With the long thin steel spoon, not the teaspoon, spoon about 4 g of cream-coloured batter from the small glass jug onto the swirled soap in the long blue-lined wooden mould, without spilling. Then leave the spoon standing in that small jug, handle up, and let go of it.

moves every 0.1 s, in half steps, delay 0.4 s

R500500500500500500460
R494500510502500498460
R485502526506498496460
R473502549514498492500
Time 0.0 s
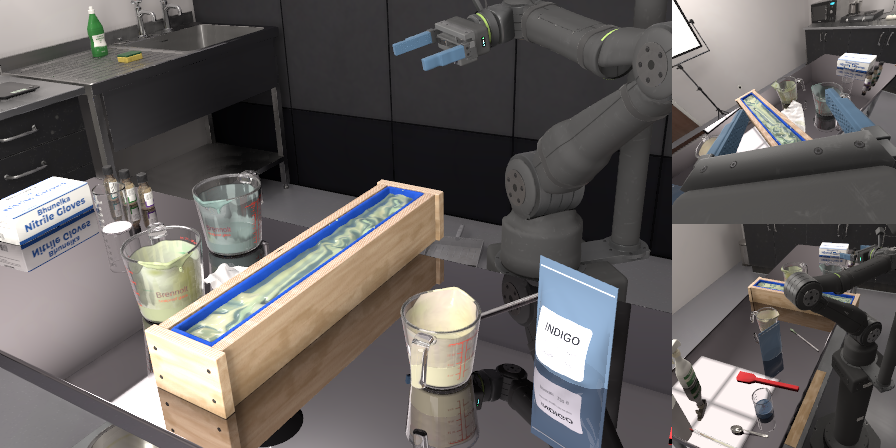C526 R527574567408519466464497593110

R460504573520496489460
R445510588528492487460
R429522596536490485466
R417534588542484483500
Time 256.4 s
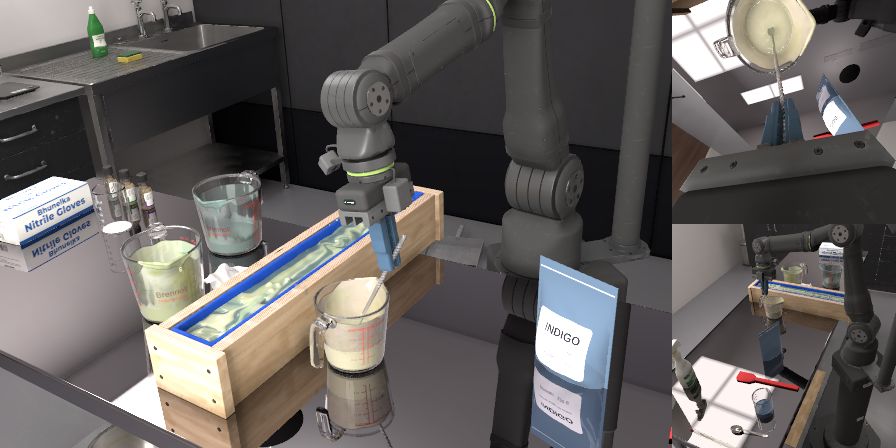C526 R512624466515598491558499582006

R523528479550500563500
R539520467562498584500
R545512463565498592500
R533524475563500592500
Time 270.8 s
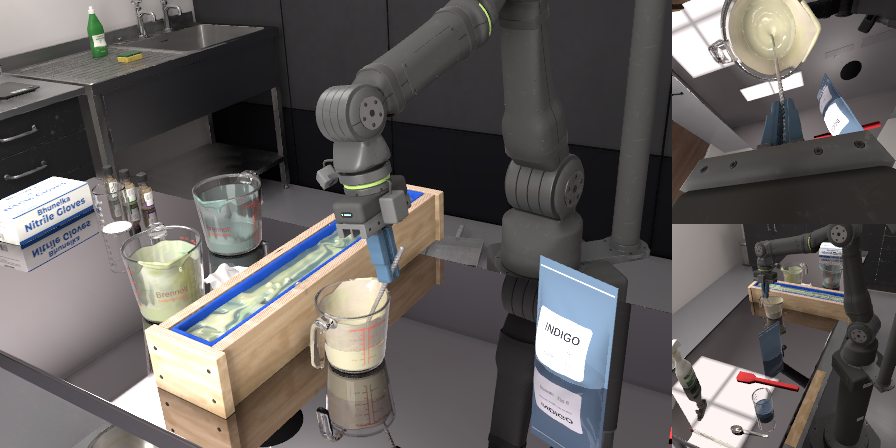C526 R511628466518598489557499582006

R545510463565498590500
R535524473565500592500
R518536487562500588500
R510504492536498555500
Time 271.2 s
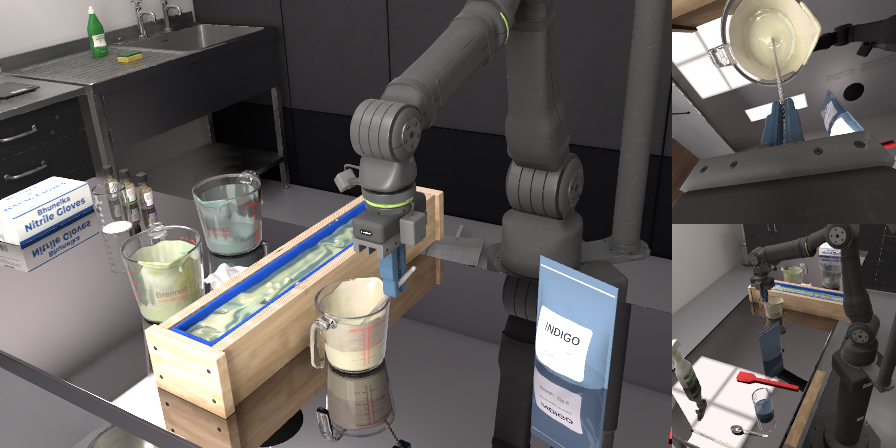C526 R514632465494600508558497581006

R512470492
R506468498
hold
R500498500
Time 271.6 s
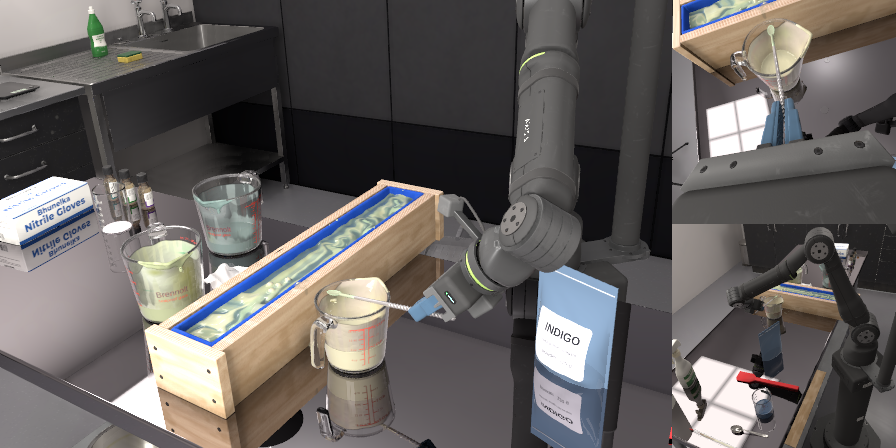C526 R520637460439562548560497580006

hold
hold
hold
hold
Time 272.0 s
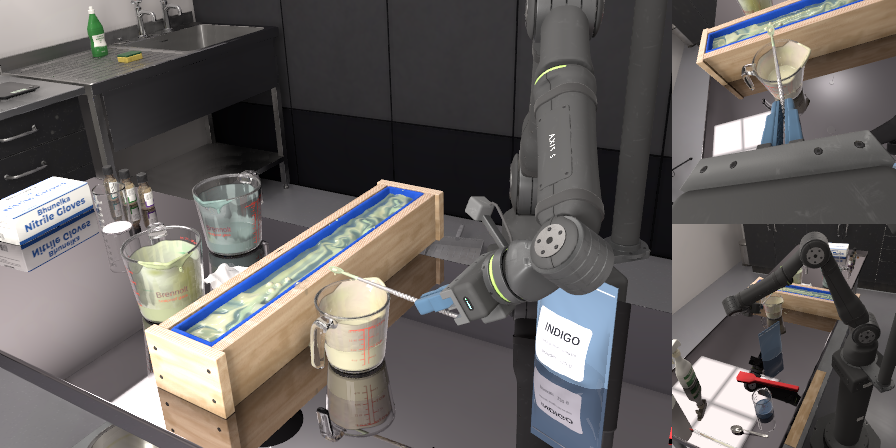C526 R522633459433554550559498581006

hold
hold
hold
hold
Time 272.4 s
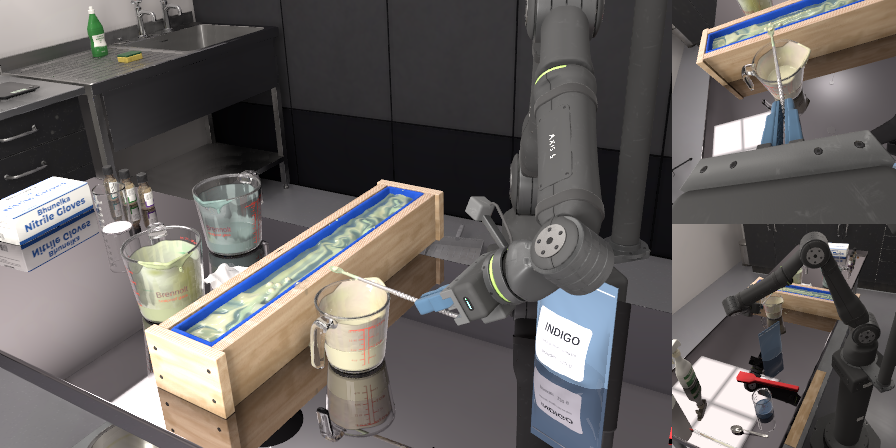C526 R522633459433554551559498580006

hold
hold
hold
hold
